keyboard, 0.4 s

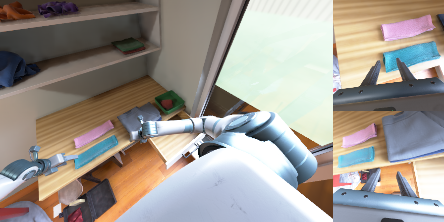R -202 691 332, -47 86 22, 85 37 38, 58. L -582 706 204, -10 90 42, 85 -14 51, 56. Base. Head -38 50. Camera 1592, 0 77 64, 100 0 0

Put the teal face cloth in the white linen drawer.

R> a67 f7 w3 i1 q6 l5 L> f3 s2 k2 q1 l2
